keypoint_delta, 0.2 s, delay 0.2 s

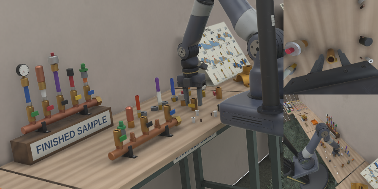R 152 529 1894, 0 100 0, 84 0 -54, 48. Base. Camera 562, -3 24 97, 99 13 0

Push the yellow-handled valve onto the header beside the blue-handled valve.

R501499501532501477464501520 B500500500
